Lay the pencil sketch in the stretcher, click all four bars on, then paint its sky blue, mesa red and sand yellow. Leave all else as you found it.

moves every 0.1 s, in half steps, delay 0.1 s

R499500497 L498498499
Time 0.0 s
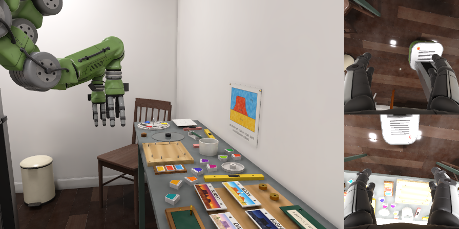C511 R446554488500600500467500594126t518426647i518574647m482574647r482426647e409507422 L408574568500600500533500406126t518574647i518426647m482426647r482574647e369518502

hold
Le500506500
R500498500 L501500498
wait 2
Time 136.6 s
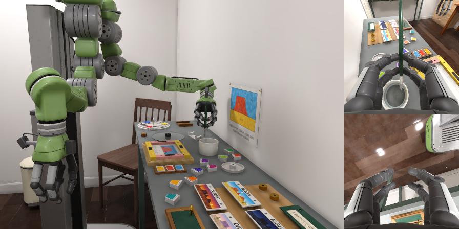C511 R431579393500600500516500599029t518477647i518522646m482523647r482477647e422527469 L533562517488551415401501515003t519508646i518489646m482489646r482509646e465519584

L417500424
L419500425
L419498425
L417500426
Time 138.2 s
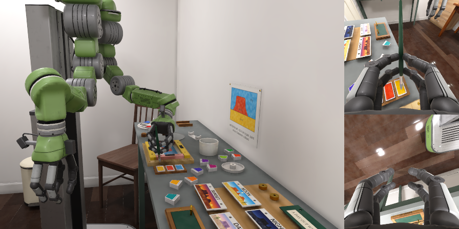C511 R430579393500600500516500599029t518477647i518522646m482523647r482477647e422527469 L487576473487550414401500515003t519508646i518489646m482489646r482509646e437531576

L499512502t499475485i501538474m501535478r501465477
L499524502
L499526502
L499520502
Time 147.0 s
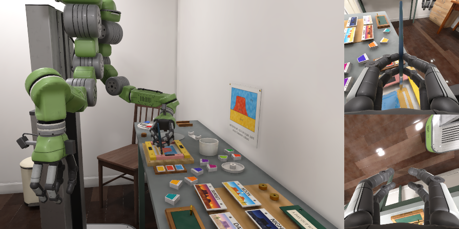C511 R431579393500600500516500599029t518477647i518522646m482523647r482477647e422527469 L488579499487551415401500515003t519508646i518489646m482489646r482509646e428532586

L490502543
L489502553
L488502562
L486502565
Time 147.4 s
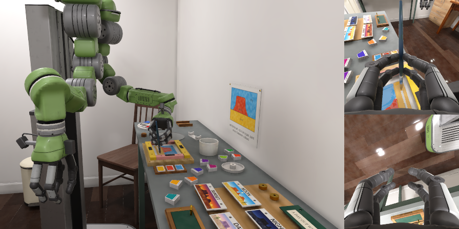C511 R430579393500600500516500599029t518477647i518522646m482523647r482477647e422527469 L486579506487550414401500515003t519508646i518489646m482489646r482509646e424532589

L486502567
L484502567
L485502563
L487502557
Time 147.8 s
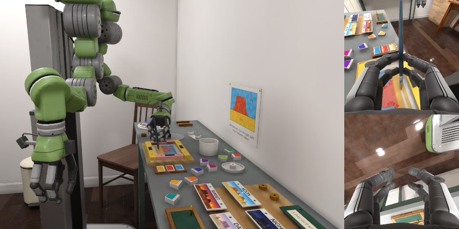C511 R430579393500600500516500599029t518477647i518522646m482523647r482477647e422527469 L483579519487550414401500515003t519508646i518489646m482489646r482509646e418532591

L490502545
L493502531
L495502519
L498498512
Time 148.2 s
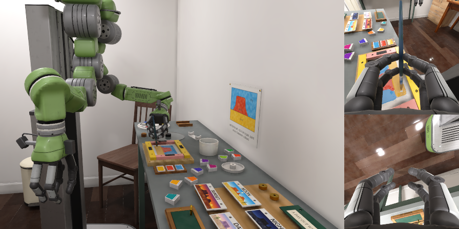C511 R430579393500600500516500599029t518477647i518522646m482523647r482477647e422527469 L481579528487550414401500515003t519508646i518489646m482489646r482509646e415531592

L506478507
L516454502
L537432497
L555424495
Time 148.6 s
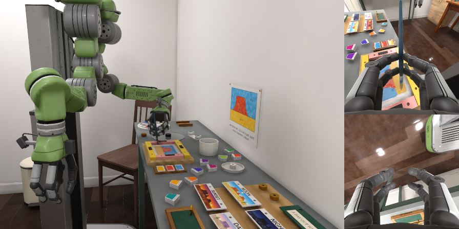C511 R430579393500600500516500599029t518477647i518522646m482523647r482477647e422527469 L483575529487550414401500515003t519508646i518489646m482490646r482509646e415530592

L577438493
L593462492
L602482491
L604494490
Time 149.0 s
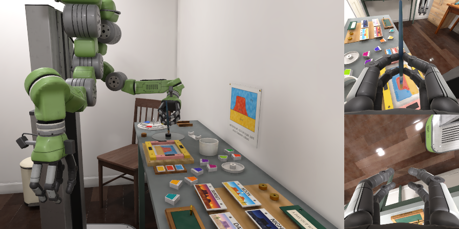C511 R430579393500600500516500599029t518477647i518522646m482523647r482477647e422527469 L497563527487550414401500515003t519508646i518489646m482490646r482509646e430527590

L604500490
L604500490
L603498492
L599498492
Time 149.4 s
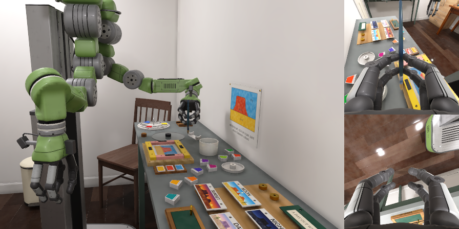C511 R431579393500600500516500599029t518477647i518522646m482523647r482477647e422527469 L520562525486550414401499516003t519508646i518489646m482490646r482509646e452523588

L581500494
L557500496
L528500500
hold
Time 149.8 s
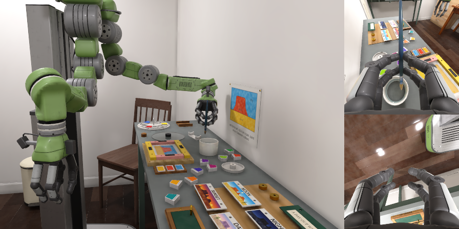C511 R431579393500600500516500599029t518477647i518522646m482523647r482477647e422527469 L537562523486550414401499516003t519508646i518489646m482490646r482509646e470517585

hold
hold
L499518502
L500538500
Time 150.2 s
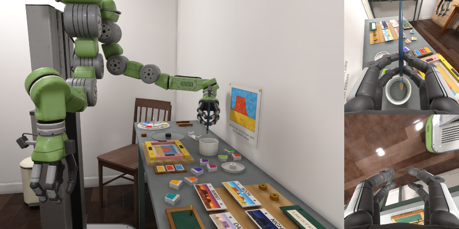C511 R430579394500600500516500599029t518477647i518522646m482523647r482477647e422527469 L538562523487550414401500515003t519508646i518489646m482490646r482509646e471517585

L500558500
L499566502
L497560501
L495542502
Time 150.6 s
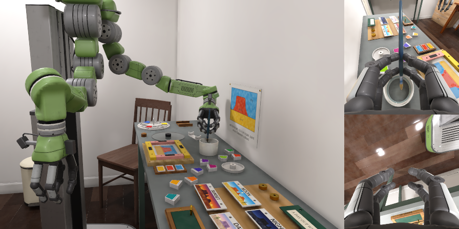C511 R431579393500600500516500599029t518477647i518522646m482523647r482477647e422527469 L538573522486550414401500515003t519508646i518489646m482490646r482509646e474519585

L482524504
L476508506
L506502500
L536498496
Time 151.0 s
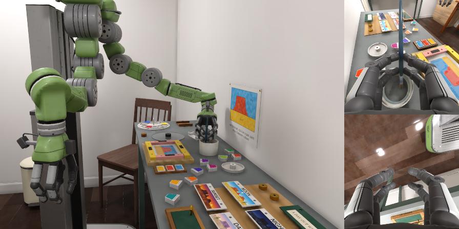C511 R431579393500600500516500599029t518477647i518522646m482523647r482477647e422527469 L536579523487550415401500515003t519508646i518489646m482490646r482509646e472521585

L511496500
L470500506
L486500503
L524496498
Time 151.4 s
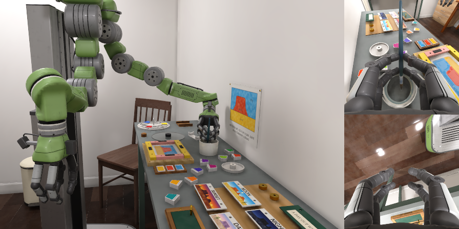C511 R431579393500600500516500599029t518477647i518522646m482523647r482477647e422527469 L538580523487550415401500515003t519508646i518489646m482490646r482509646e474520585

L508496501
L472500507i500538473r500466479
L486502503
L524496498
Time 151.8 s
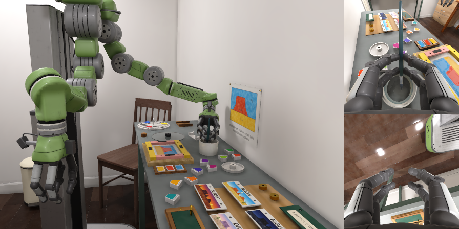C511 R431579393500600500516500599029t518477647i518522646m482523647r482477647e422527469 L537580523487550415401500515003t519508646i518489646m482490646r482509646e474520585

L506496500
L470500506
L486500503
L524494498
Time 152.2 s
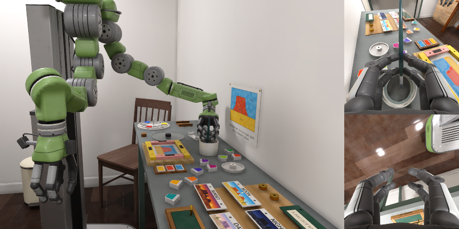C511 R431579393500600500516500599029t518477647i518522646m482523647r482477647e422527469 L537580523487550415401500515003t519508646i518489645m482490646r482509646e474520585

L508496501e511500498
L470502506e462532505
L486502503
L525496496
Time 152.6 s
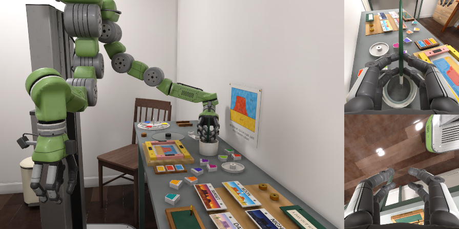C511 R431579393500600500516500599029t518477647i518522646m482523647r482477647e422527469 L537580523487550415401500515003t519508646i518489645m482490646r482509646e473521585

L509496499
L467498507
L472494507
L504480501
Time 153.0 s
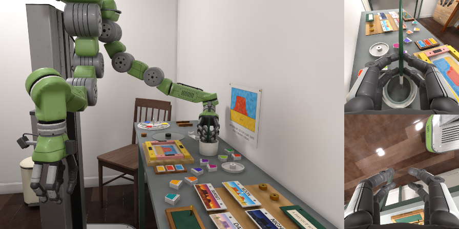C511 R431579393500600500516500599029t518477647i518522646m482523647r482477647e422527469 L537580523487550415401500515003t519508646i518489645m482490646r482509646e473521585

L515466499
L506452502
L498430510504496500500
L493420523510492497500
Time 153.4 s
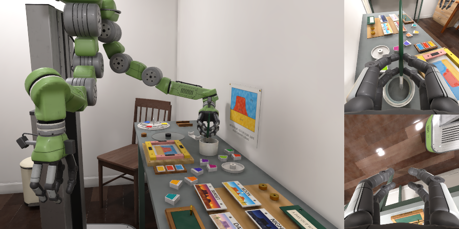C511 R431579393500600500516500599029t518477647i518522646m482523647r482477647e422527469 L538573522487550414401500515003t519508646i518489645m482490646r482509646e473520585

L488446555522482493500
L483484585534474489500
L480508599541468488500
L482514600542468486500
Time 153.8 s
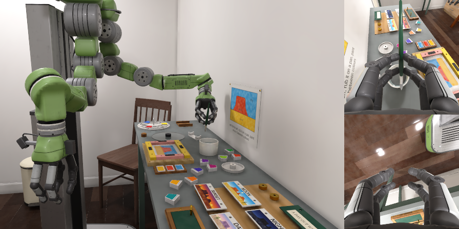C511 R430579393500600500516500599029t518477647i518522646m482523647r482477647e422527469 L537563533500563422400503503003t519508646i518489645m482490646r482509646e460521588

L485518599544468486500
L485518599545468487500
L485520599545470489500
L484520601547472490500
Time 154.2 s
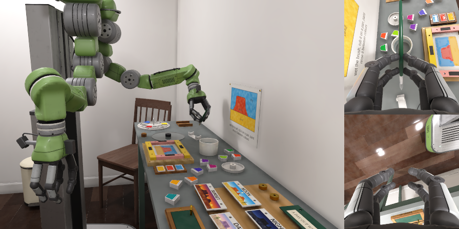C511 R430579394500600500516500599029t518477647i518522646m482523647r482477647e422527469 L534567554523582448403516482003t519508646i518489645m482490646r482509646e444524590

L484522601547472490500
L485524599546472491500
L484534594545474493500
L487546587543478493500
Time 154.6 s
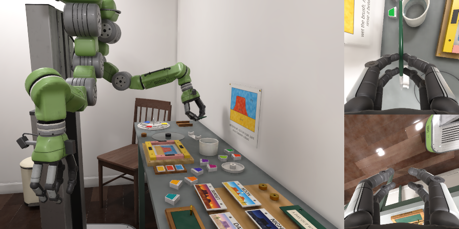C511 R430579393500600500516500599029t518477647i518522646m482523647r482477647e422527469 L532571575536591481409530470003t519508646i518489645m482490646r482509646e433527591

L490564573538482495500
L492574557529486498500
L494570534518492498500
L496556516
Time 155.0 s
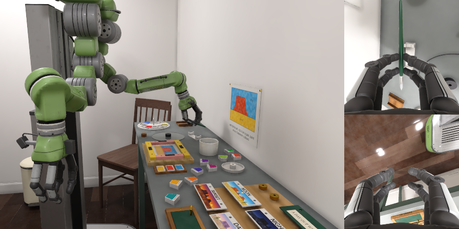C511 R430579393500600500516500599029t518477647i518522646m482523647r482477647e422527469 L530582591539591510415540467003t519508646i518489645m482490646r482509646e429531591

L496532505504500500500
L497512503502500501500
hold
hold
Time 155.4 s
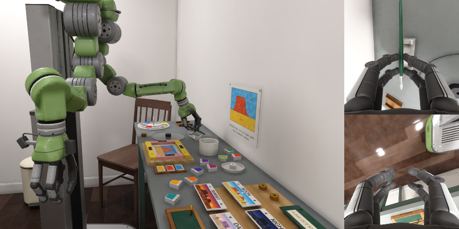C511 R430579394500600500516500599029t518477647i518522646m482523647r482477647e422527469 L530590593540591514415542468003t519508646i518489645m482490646r482509646e428533591

hold
L497516501r500465477
L497532501
L497532501
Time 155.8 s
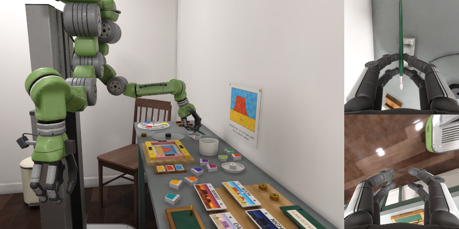C511 R430579393500600500516500599029t518477647i518522646m482523647r482477647e422527469 L530591593540591514415542468003t519508646i518489645m482490646r482509646e428533591

L499522502
hold
hold
hold
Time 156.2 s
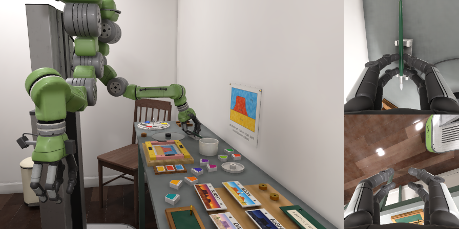C511 R430579393500600500516500599029t518477647i518522646m482523647r482477647e422527469 L530596593540591514415542468003t519508646i518489645m482490646r482509646e428534591

L497500501
Lt500480489i500530482m500528485r500473485
Lt500493497i500511495m500510496r500490496
Lt500501500i500499500m500499500r500501500
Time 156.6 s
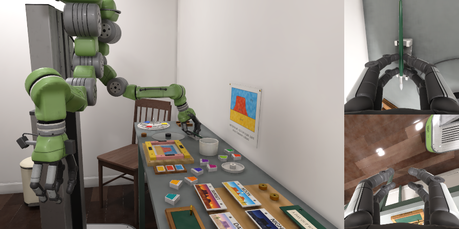C511 R430579393500600500516500599029t518477647i518522646m482523647r482477647e422527469 L529596593540591514415542468003t519508646i518489645m482490646r482509646e428534591

Lt500501500
Lt500502500i500499500m500499500r500501500
Lt500502500i500499500m500499500r500501500
Lt500507500i500495500m500495500r500505500
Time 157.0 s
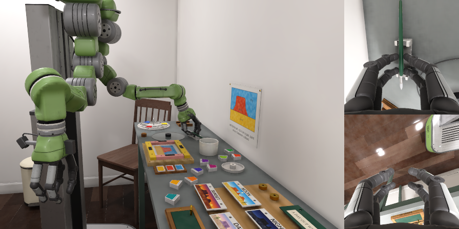C511 R430579393500600500516500599029t518477647i518522646m482523647r482477647e422527469 L529596593540591514415542468008t519511647i518486646m482487646r482512647e428534591

Lt500510500i500490500m500490500r500510500
Li500492500m500492500r500509500
Li500496500m500496500r500505500
L497496501i500500501
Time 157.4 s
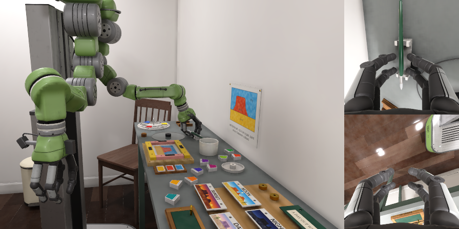C511 R430579393500600500516500599029t518477647i518522646m482523647r482477647e422527469 L529596593540591514415542468024t519519646i518479646m482480646r482519647e428534591

L490478498e491502501
L482452496e483496500
L482426496i500501500e487490501
Re500506500 L488410498e496480500
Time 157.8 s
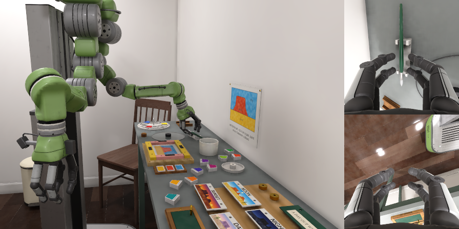C511 R431579394500600500516500599029t518477647i518522646m482523647r482477647e422527469 L528592593540591514415542468027t519521647i518479647m482479646r482521647e426534591

L496418500
L499440502
L499468502
L499488502
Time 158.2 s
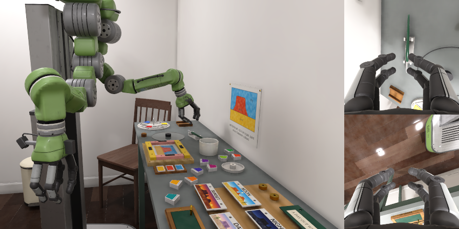C511 R430579393500600500516500599029t518477647i518522646m482523647r482477647e422528469 L526576592540591514415543468026t519521647i518479647m482479646r482521647e426530591

hold
hold
hold
hold
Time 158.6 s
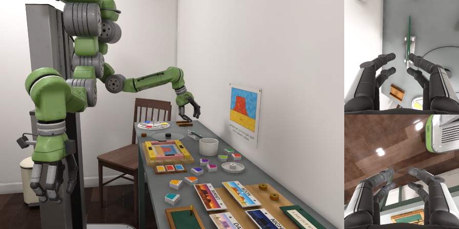C511 R430579393500600500516500599029t518477647i518522646m482523647r482477647e422528469 L527574592540591514415542468026t519521647i518479647m482479646r482521647e426530591

hold
hold
hold
hold
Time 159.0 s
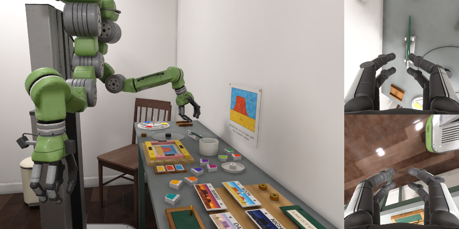C511 R430579393500600500516500599029t518477647i518522646m482523647r482477647e422528469 L527574592540591514415542468026t519521647i518479647m482479646r482521647e426530591

hold
hold
hold
hold
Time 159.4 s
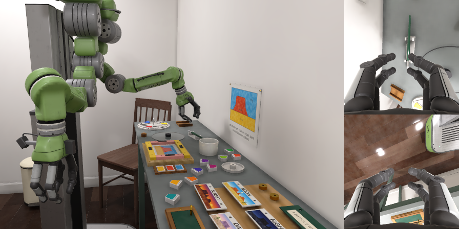C511 R430579393500600500516500599029t518477647i518522646m482523647r482477647e422528469 L527574592540591514415542468026t519521647i518479647m482479646r482521647e426530591

hold
hold
hold
hold
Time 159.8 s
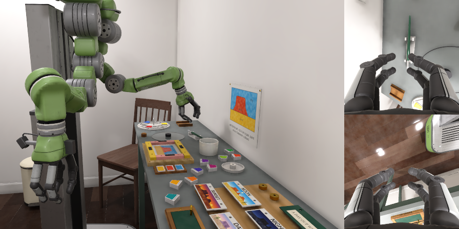C511 R430579393500600500516500599029t518477647i518522646m482523647r482477647e422528469 L527574592540591514415542468026t519521647i518479647m482479646r482521647e426530591

done
